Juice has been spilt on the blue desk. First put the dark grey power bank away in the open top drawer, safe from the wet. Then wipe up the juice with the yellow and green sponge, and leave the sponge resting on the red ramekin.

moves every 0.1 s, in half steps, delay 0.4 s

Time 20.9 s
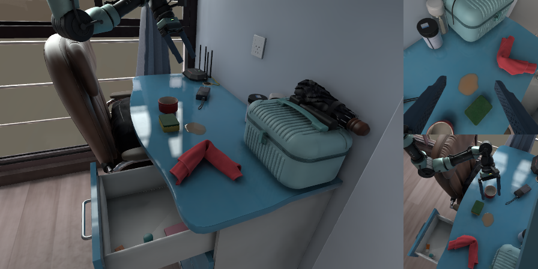C532 R485562465552580472453499412080e408532426

hold
R501498510504504501500
R504498524511512506500
R511498545520522511500
R517494568530532513500
R518492584537540517500
R519490593539544520500
R521488598542544520500
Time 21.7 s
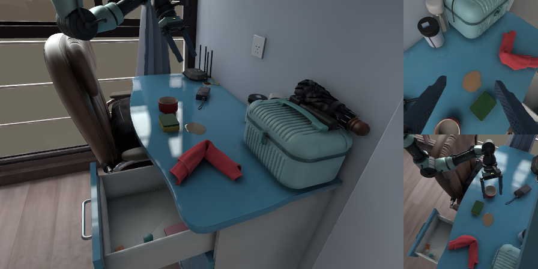C532 R486562469548584473447503415080e411532428

R521488598544544519500
R522488596544544519500
R522486599542544520500
R524486601542544520500
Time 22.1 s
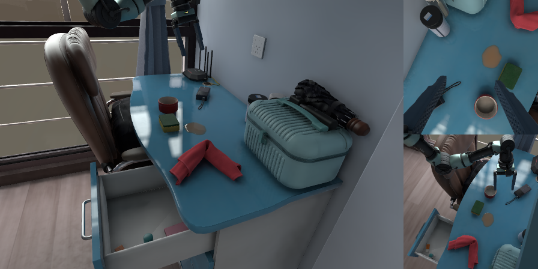C532 R490560488529595486423515438080e423526441

R525486599542544517500
R525486596542542517500
R525486591540540517500
R522488574532534513500
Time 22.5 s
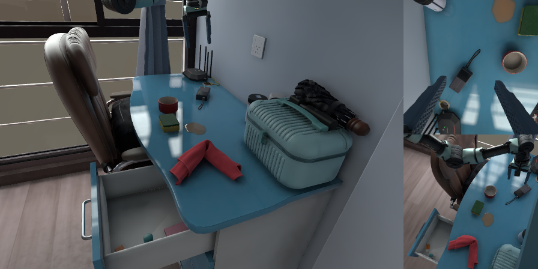C532 R495557510513599510405516474080e433516453

R515490552523524509500
R510494530513514504500
R504498510507506501500
hold
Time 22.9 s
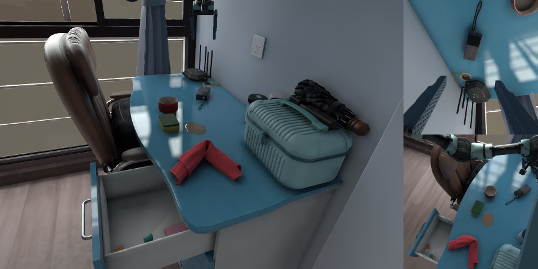C532 R500554531507593536400504508080e438507460

hold
hold
R500504500
R500512500e496508504
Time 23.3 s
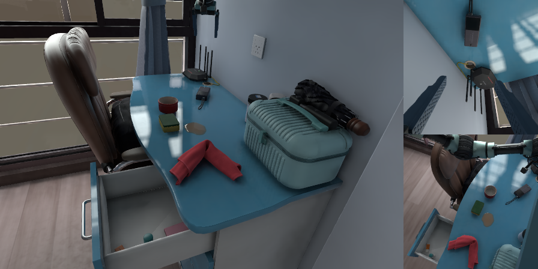C532 R502553536507590543402499518080e439505462

R500522500e496520504
R500528500e499532501
R500536500e500538500
R500546500e500540500
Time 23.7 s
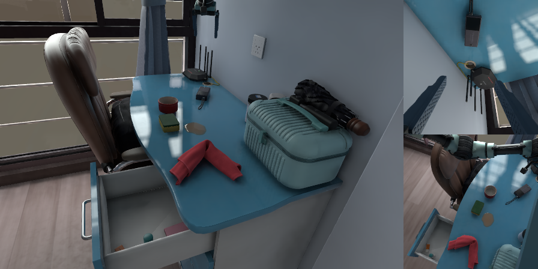C532 R502553536508590543402500518080e438505462

R500552500e500540500
R500544500e500540500
R500538500e500540500
R500538500e500540500
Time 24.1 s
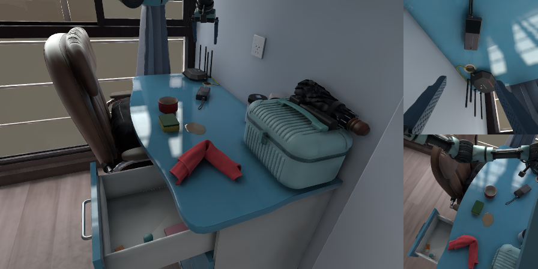C532 R502561536508590543402500518080e438512463

R500540500e500540500
R500538500e500540500
R500540500e500540500
R500538500e500540500
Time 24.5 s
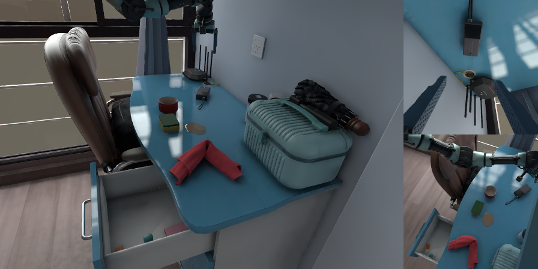C532 R502571536507590543402500518080e438521463

R500540500e500540500
R500542500e500540500
R500540500e500540500
R500538500e500540500
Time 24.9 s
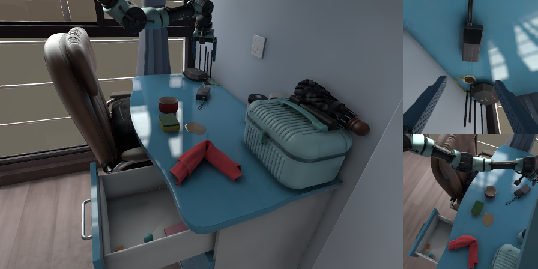C532 R502580536508590543402500518080e438530462

R500538500e500540500
R500540500e500540500
R500538500e500540500
R500538500e500540500
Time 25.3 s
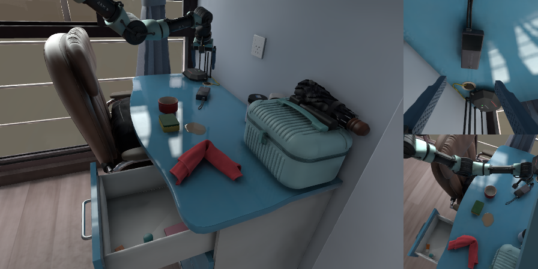C532 R502589536507590543402500518080e438539462

R501540501e500540500
R500542500e500542500
R500542500e500542500
R500536500e499540501
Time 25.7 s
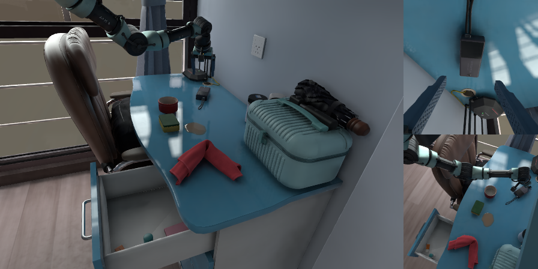C532 R502598536508590543402500518080e438548462

R500526500e500536503
R500514500e500524500
R500506500
hold
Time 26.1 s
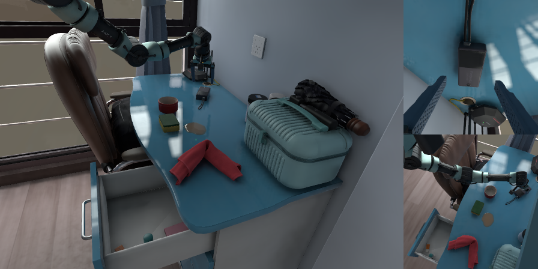C532 R502607536507590543402500518080e438557463

hold
hold
R500520508
R503538517
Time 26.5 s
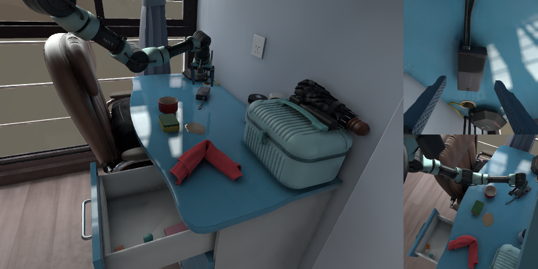C532 R502609536508590543402500518080e438562463

R506554525
R507564530
R506556525
R503538517
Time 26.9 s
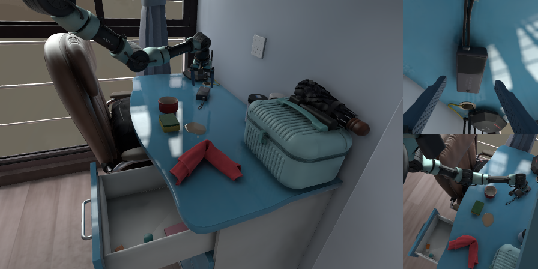C532 R502613538507590543402500518080e438562463

R503520509
hold
hold
R499500499500498500460
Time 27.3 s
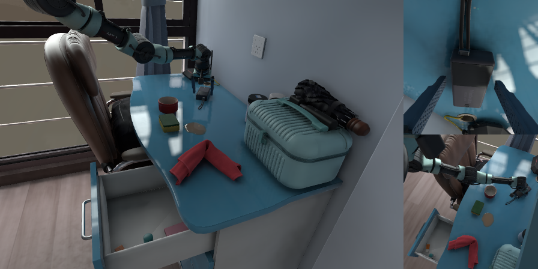C532 R503625543507590543402499517080e443555465

R497500500500498500460
R500500500500500500460
R500502500500500500460
R500502500500500500490
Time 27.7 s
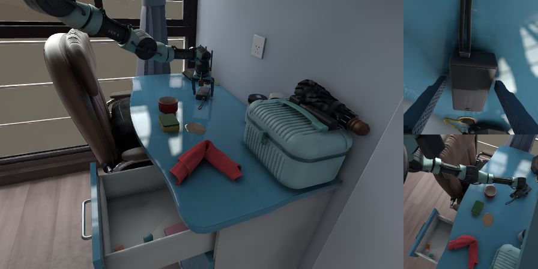C532 R503626544507590543402500517080e445551466

R500502500500500500490
R500502500500500500490
hold
hold
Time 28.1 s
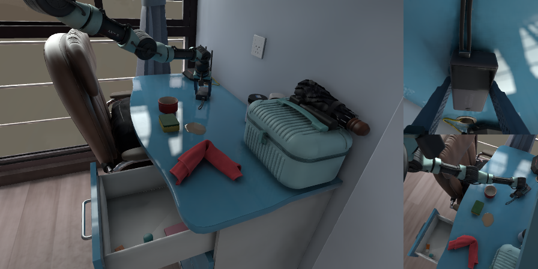C532 R503626544507590543401500517058e445552466

hold
hold
R500498500
R500490500e497490500
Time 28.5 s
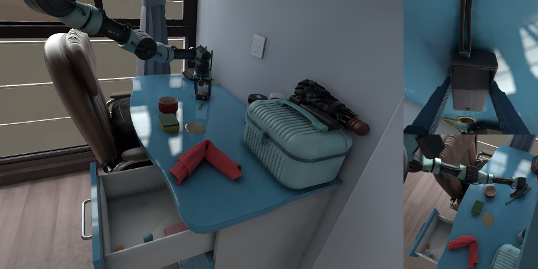C532 R503626544507590543401500517058e445552466

R500474500e499472501
R501456501e500462500
R501446501e496464499
R501446501e494468500
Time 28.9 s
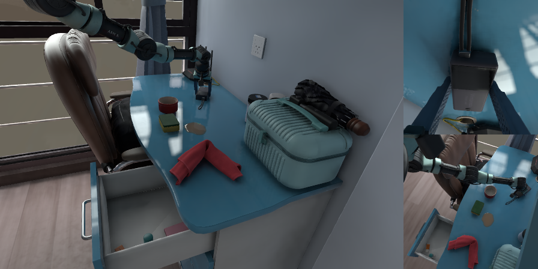C532 R503626544507590543401500517058e445552466

R500454500e496468499
R500460500e499464499
R501462499e500462500
R501460499e500462500
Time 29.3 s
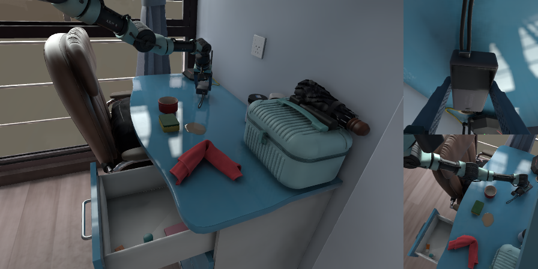C532 R503616544507590543401500517058e444545466

R500458500e499462499
R500458500e500462500
R500460500e500462500
R500460500e499462499
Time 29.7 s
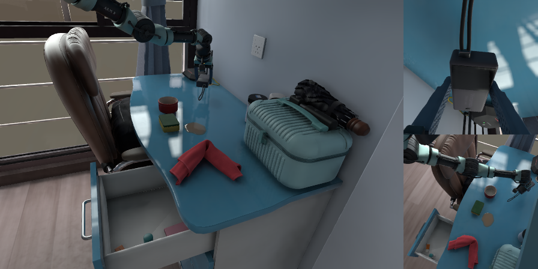C532 R503608544507590543401500517058e444537466

R500460500e500460500
R500458500e500460500
R500458500e500460500
R500466500e503456500
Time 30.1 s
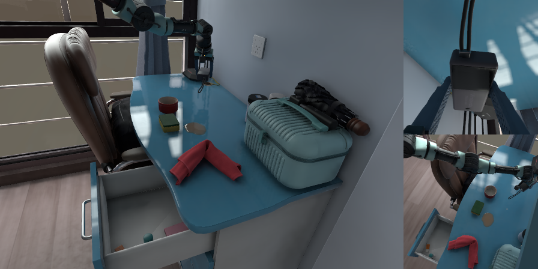C532 R503599544507590543401500517058e444528466

R500480500e503464500
Re503484500
hold
hold
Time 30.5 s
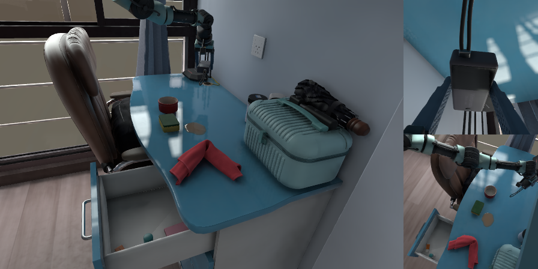C532 R503590544507590543401500517058e444519466

hold
hold
hold
hold
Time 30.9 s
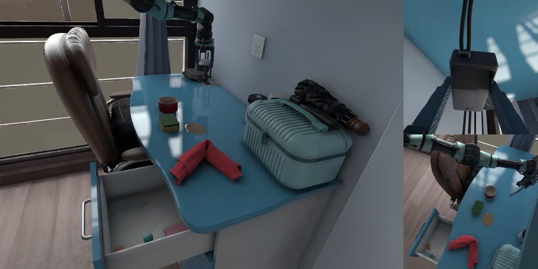C532 R503589544507590543401500517058e445514466

hold
hold
hold
R496500482500510500500
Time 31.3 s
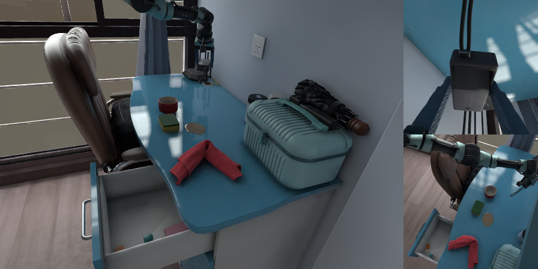C532 R503589544507590543401500517058e445514466

R492502460500518500500
R483506441500526500500
R481506426500532500500
R476508411500538500500
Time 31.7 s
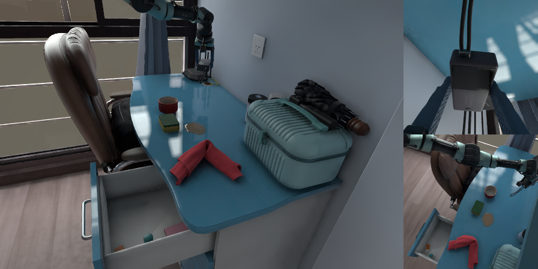C532 R503589544508590543402500518058e445514466

R475510395500544500500
R472514384500548500500
R471514380500550500500
R470512378500552500500
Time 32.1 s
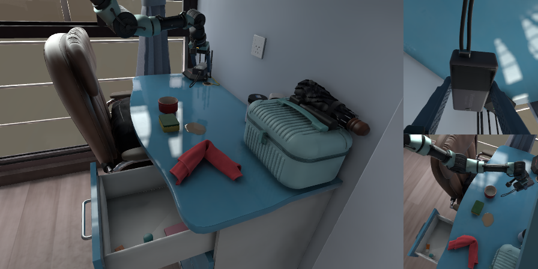C532 R499590529517590540408500539058e431533458

R470512378501552501500
R470514378500552500500
R470514378499552501500
R468514377499552501500
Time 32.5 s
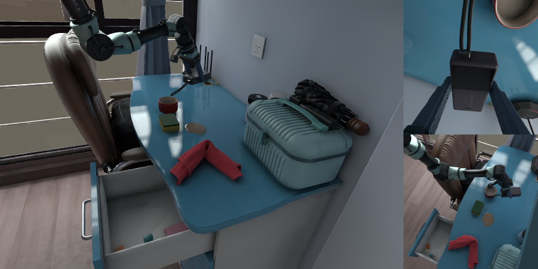C532 R493593503531590531428500570058e416548440

R468514377500552500500
R468512377500552500500
R467512375500552500500
R465514377500552500500e458482429
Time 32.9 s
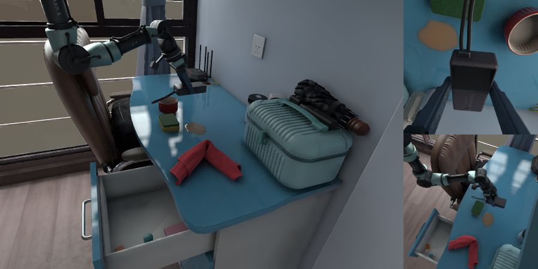C532 R486596476541590517461500592058e405553419

R465514377500552500500e458478438
R465512377499552501500e454476450
R464512378499552501500
R462512380500550500500
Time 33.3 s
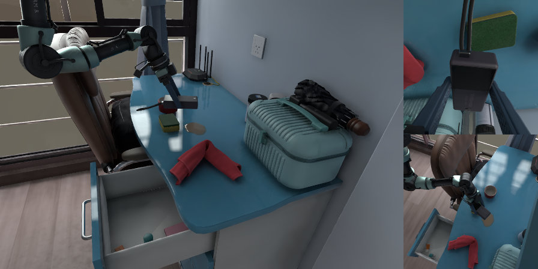C532 R478599449544590500500499600058e396551401

R462512380500550500500
R462512380500552500500
R462512380500552500500e459480493
R462514380497550500500e466484497
